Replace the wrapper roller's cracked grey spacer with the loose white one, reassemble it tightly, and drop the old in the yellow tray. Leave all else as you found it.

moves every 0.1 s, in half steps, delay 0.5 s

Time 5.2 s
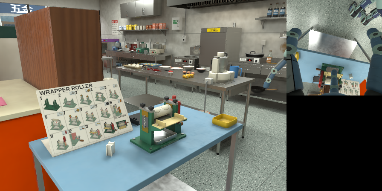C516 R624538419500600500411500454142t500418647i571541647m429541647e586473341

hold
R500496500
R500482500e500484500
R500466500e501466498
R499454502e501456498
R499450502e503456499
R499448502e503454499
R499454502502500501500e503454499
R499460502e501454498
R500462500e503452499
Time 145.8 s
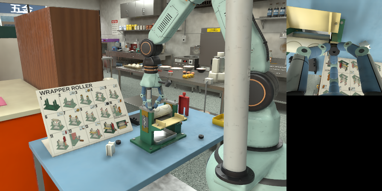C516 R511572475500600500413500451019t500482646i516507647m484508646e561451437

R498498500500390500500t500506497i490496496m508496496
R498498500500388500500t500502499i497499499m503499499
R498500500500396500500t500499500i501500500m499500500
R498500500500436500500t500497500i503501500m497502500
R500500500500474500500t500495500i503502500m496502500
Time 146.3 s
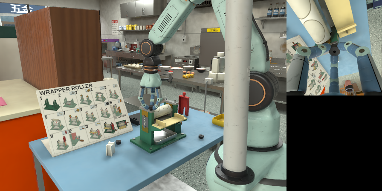C516 R511572475500600500500500400019t500482646i516507647m485509646e561451437

R500500500t500496500
Rt500498500i503501500
R500500500500510500500i502502499m499501500
R500500500500548500500t500499501m499501500
R500500500500588500500i500501500
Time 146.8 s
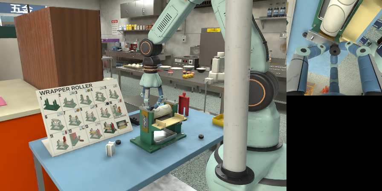C516 R510572475500600500566500425027t500478646i519510647m481510646e561451437

R500500500500606500500i500501500
R500500500500612500500
R500500500500612500500
R500500500500612500500
R500500500500612500500
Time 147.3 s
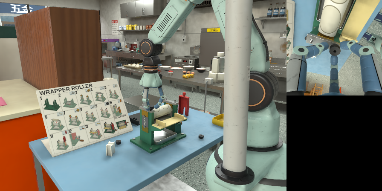C516 R510572475500600500536500407031t500476647i521511646m480512647e561451437

R500500500500612500500
R500500500500610500500
R500500500500610500500
R500500500500610500500
R500500500500612500500
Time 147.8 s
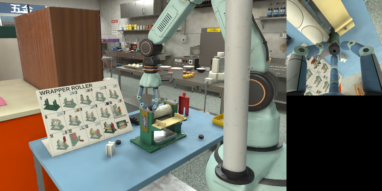C516 R510572475500600500430500429032t500476647i521512646m479512647e561451437

R500500500500612500500
R500500500500610500500
R500500500500612500500
R500500500500614500500
R500500500500610500500
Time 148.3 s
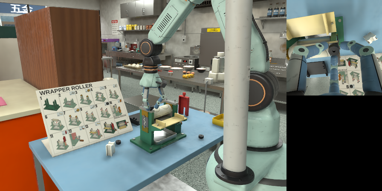C516 R510572475500600500401500515032t500476647i521512646m479512647e561451437

R500500500500612500500
R500500500502612500500
R500500500502610500500
R500500500500612500500
R500500500500612500500
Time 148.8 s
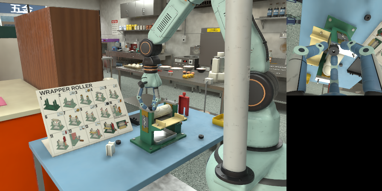C516 R510572475500600500463500593032t500476647i521512646m479512647e561451437

R500500500500610500500
R500500500500610500500
R500500500500612500500
R500500500502612500500t500506500i496498500m504498500
R500500500502612500500
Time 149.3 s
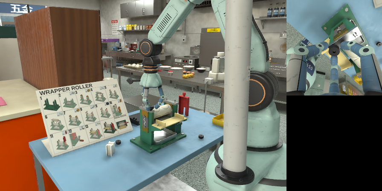C516 R510572475500600500570500572032t500476647i521512646m479512647e561451437

R500500500500604500500t500506500i496498500m504498500
R500500500500566500500t500506500i496498500m505497500
R500500500500522500500t500506500i498499500
Rt500503498i497498498m503498498
R500500500t500505497i492496496m507495496
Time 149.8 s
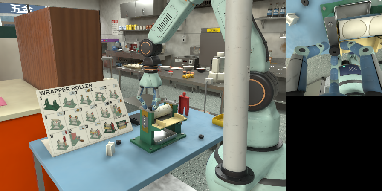C516 R510572475499600500597500476024t500481647i518511647m482510647e561451437

R500500500500492500500t500508495i488494494m511492493
R500500500500454500500
R500498500500412500500i489495495
R500498500500394500500m511494494
R500498500500390500500
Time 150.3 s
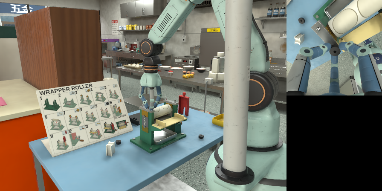C516 R510572475499600500591500458021t500484647i517509646m484510647e561451437

R500498500500388500500i491494495m512495494
R500498500500390500500
R500498500500390500500
R500498500500388500500
R500498502500388500500
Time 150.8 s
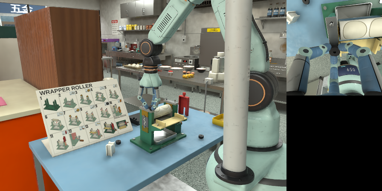C516 R510572475500600500595500532019t500484646i515510646m483509646e561451437

R500498502500388500500
R500498502500388500500
R500498502500388500500t500509496i492495496m513496494
R500498502500388500500
R500498502500388500500
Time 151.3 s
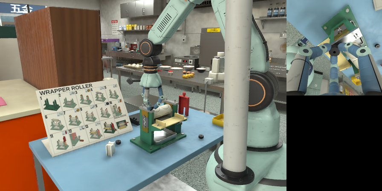C516 R510572475500600500521500598019t500483647i515509646m483508646e561451437

R497498503500388500500
R497498503500390500500
R498498501500388500500
R498498501500390500500
R498498501500388500500
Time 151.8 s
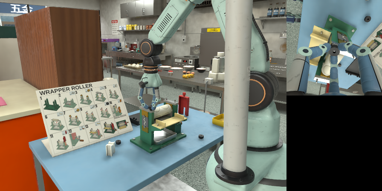C516 R511572475500600500426500567019t500483647i516509646m484509646e561451437

R496498501500388500500i491496496m511496495
R496498501500390500500
R496498501500388500500
R496498499500388500500
R498498500500388500500
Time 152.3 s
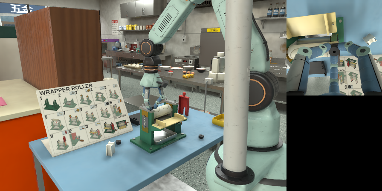C516 R511572475500600500408500460020t500483647i516508646m484509646e561451437

R498498500500390500500
R498498500500390500500t500507497i492497497m508496497
R498498500500390500500t500502499i497499499m503499499
R498498500500396500500t500499500i501500500m499500500
R498500500500436500500t500496500i503501500m498501500
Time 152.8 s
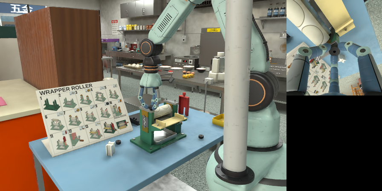C516 R511572475500600500479500402020t500483647i517508646m485509646e561451437

Rt500495500i504501500m496502500
hold
R500500498500500500500t500496500m498501500
R500500498500508500500i500501500m499501500
R500500500500546500500i500501500
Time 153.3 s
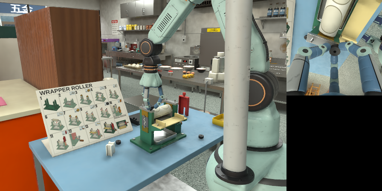C516 R510572475500600500563500423023t500481647i518510647m483510647e561451437

R500500502500588500500
R500500500500608500500i500501500
R500500500500610500500
R500500500500612500500
R500500500500610500500
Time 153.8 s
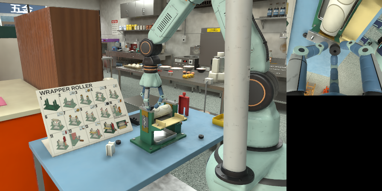C516 R510572475500600500553500415031t500476647i521511647m480512647e561451437

R500500500502612500500
R500500500502610500500
R500500500500612500500
R500500500500612500500
R500500500500610500500
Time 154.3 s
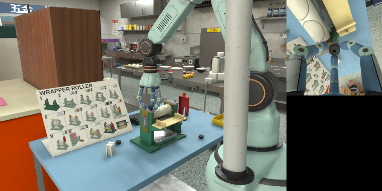C516 R510572475500600500454500411032t500476647i521512647m480512647e561451437

R500500500500610500500
R500500500500610500500
R500500500502612500500
R500500500502612500500
R500500500500612502500
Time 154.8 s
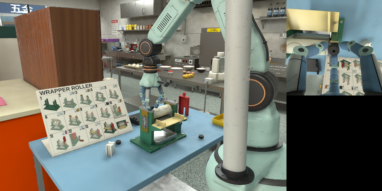C516 R510572475500600500400500494032t500476647i521512647m480512647e561451437

R500500500500614502500
R500500500500612500500
R500500500500608500500
R500500500500608500500
R500498500500610500500
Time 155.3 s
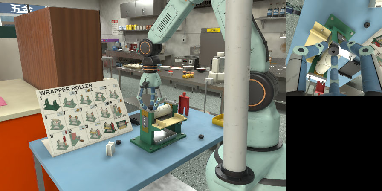C516 R510572475500600500445500583032t500476647i521512647m480512647e561451437

R500500500500612500500
R500500500502612500500
R500500500502612500500
R500500500500610500500
R500500500500612500500t500505500i495497500m504497500
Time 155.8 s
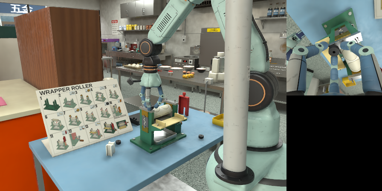C516 R510572475500600499543500590032t500476647i521512647m480512647e561451437

R500500500500612500500
R500500500500604500500t500505500m505497500
R500500500500566500500t500505500i495497500m505497500
R500500500500524500500t500505500i499500499m501500499
Rt500505500m500499499
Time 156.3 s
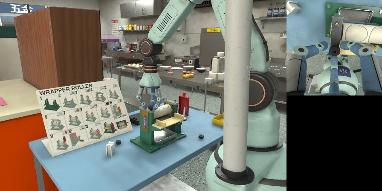C516 R510572475500600500600500507030t500477647i520512647m480511647e561451437

Rt500503498i493497497m506496497
R500500500500492500500t500505496i488495495m511493495
R500500500500454500500t500507495i485492493m514491493
R500500500500412500500t500508496
R500498500500392500500i487493494m513493494
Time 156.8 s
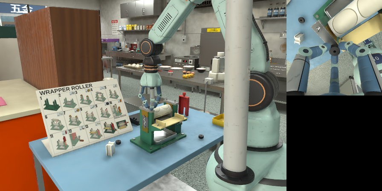C516 R510572475499600500591500458022t500484647i518510647m483511647e561451437

R498498500500390500500i488493494
R498500500500386500500m514494494
R500498500500388500500i489492494m514495494
R500498500500390500500
R500500500500388500500
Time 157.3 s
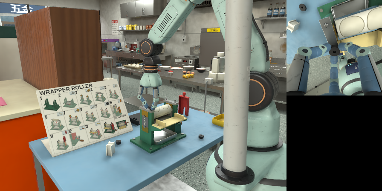C516 R510572475500600499599500511020t500483646i516509647m483509647e561451437

R500500502500390500500
R500498502498388500500
R500498502498388500500
R500500502500388500500
R500500502500390500500
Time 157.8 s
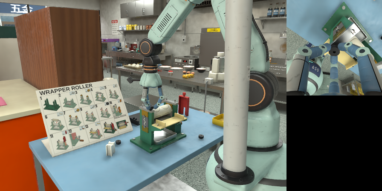C516 R510572475500600500540500592020t500483646i516509647m483509647e561451437

R498498501500388500500
R498500501500390500500m514496494
R500500502500388500500
R500498502498388500500
R498500501498390500500
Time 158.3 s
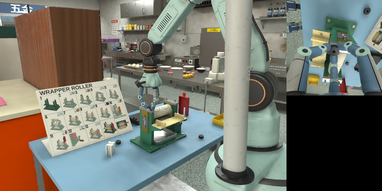C516 R510572475501600500440500580020t500483646i516508647m484509647e561451437

R498500501500390500500
R498498501500388500500
R498500500500388500500
R498500500500390500500
R498498500500388500500
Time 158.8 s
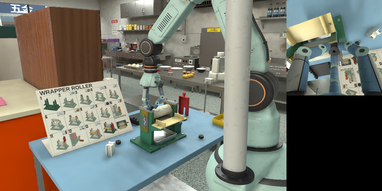C516 R510572475500600500402500479020t500482646i517507647m485509647e561451437

R498500501500390500500
R498500501500388500500t500510496m511495495
R500498500500388500500t500507497i490495496m508496496
R500498500500390500500t500502499i496498499m503498499
R498500500500396500500t500498500i501500500m499500500
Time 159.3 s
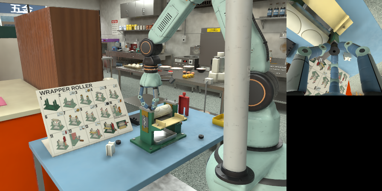C516 R510572475500600500469500405020t500482646i517508647m486510647e562451436

R498500500500434500500t500496500i503501500m498501500
Rt500494500i504502499m496502499
R500500500500496500500i503502499m495503499
Ri501502499m496502500
Rm498500500
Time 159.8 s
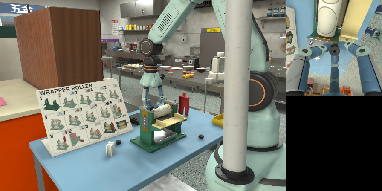C516 R510572475500600500557500418022t500482646i518509648m484510647e562451436

R500500500500508500500
R500500500500548500500
R500500500500588500500
R500500500500606500500
R500500500500612500500
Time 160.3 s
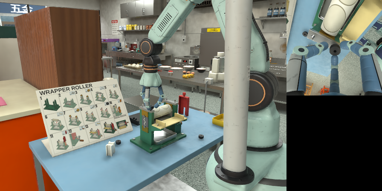C516 R510572475500600500566500425032t500476646i521511646m480513646e562451436

R500500500500614500500
R500500500500612500500
R500500500500610500500
R500500500500610500500
R500500500500612500500
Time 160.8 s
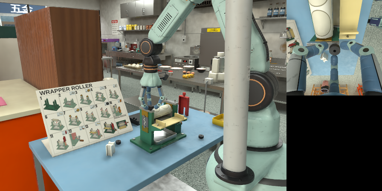C516 R510572475500600500496500400032t500476646i521511646m479512646e562451436

R500500502500612500500
R500500502500612500500
R500500500500612500500
R500500500500612500500
R500500500502610500500
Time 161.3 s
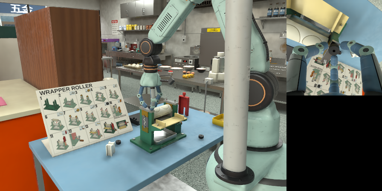C516 R510572475500600500412500453032t500476646i521511646m479512646e561451436

R500500500502612500500
R500500500500610500500
R500500500500612500500
R500500500500612500500
R500500500500610500500
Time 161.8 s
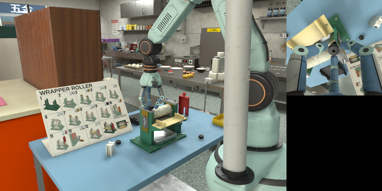C516 R510572475500600501421500562032t500476646i521511646m479512646e561451437

R500500500500612500500
R500500500502614500500
R500500500502614500500
R500500498500610500500
R500500500500608500500
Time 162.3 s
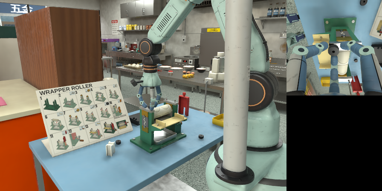C516 R510572475501600500513500599032t500476646i521511646m479512646e561451437

R500500500502610500500
R500500500502612500500t500504500i496498500m504498500
R500500500500610500500
R500500500500604500500t500504500i496498500m504498500
R500500500500564500500t500504500i496498500m504498500
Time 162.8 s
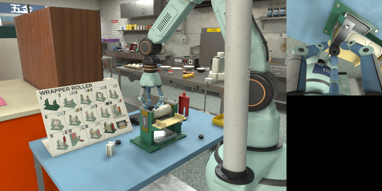C516 R510572475500600500593500537032t500476646i521511646m479512646e561451437

R500500500t500504500i496498500m499500500
Rt500504500i500501500m499500500
Rt500501500i497499499m503498499
R500500500500494500500t500504498i493496497m508495497
R500500500500458500500
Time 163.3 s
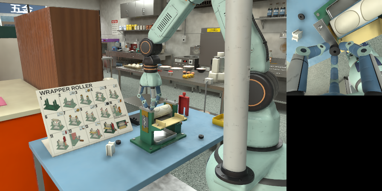C516 R510572475500600499591500458023t500482646i517509647m483510647e561451437

R500500500500418500500t500505498i492495496m508496497
R500500500500400500500t500505497i491495495m509496496
R500500500500398500500t500506497i491494495m510496496
R500500500500400500500t500507497i490493495m512496495
R500500500500398500500t500507497
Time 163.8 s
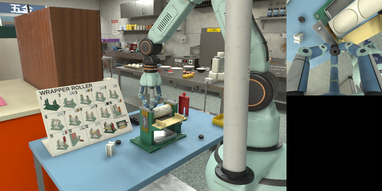C516 R510572475500600500598500479020t500483646i516509647m483509647e561451437

R500500502500396500500i490493495
R500500502498398500500
R500500502498400500500
R500500502500398500500
R500500502500398502500
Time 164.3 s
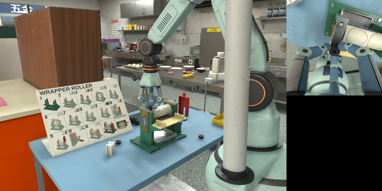C516 R510572475500600500579500561020t500483646i516509646m483508646e561451437

R498500501500396500500
R498500501500396500500
R498500501500398500500t500508496i491493495m512498495
R498500501500400500500
R498500501498398500500
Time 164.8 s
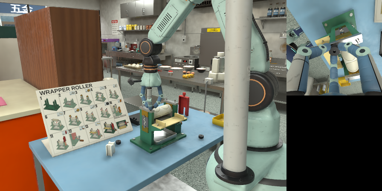C516 R511572475500600500497500600020t500483646i516508646m483508646e561451436

R498500501498396500500
R498500501500396500500
R498498500500398500500
R498498500500398500500
R498496500500398500500
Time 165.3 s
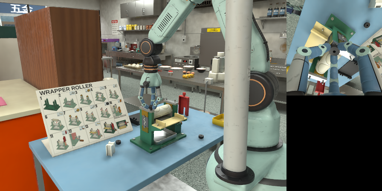C516 R511572475500600500416500554020t500483646i516507646m484508646e561451436

R498496500500398500500i488495495m509496496
R498498500500396500500
R498498500500406500500
R498498500500442500500
R500498500500478500500
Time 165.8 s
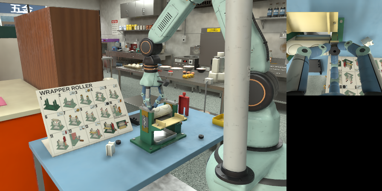C516 R510571475500600501412500453020t500483646i518507646m486510646e562451436

hold
Ri487495494m508494496
hold
R500490500
R499476498500502500500
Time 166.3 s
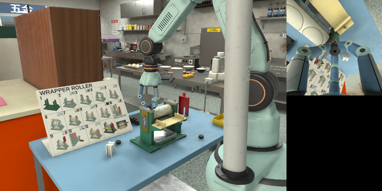C516 R510571475500600501450500413020t500483646i518507647m486510646e562451436

R495464495500508500500
R490460491500518500500
R475470477500530500500
R458490461500540500500
R443520447498554500500
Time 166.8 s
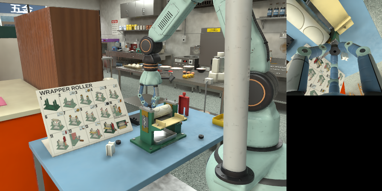C516 R510567475500600501449500414019t500483646i517508646m485509646e563450435

R436542441498568500500
R441564447500578500500
R455578456500582502500
R467594467500588502500
R477600478500586502500
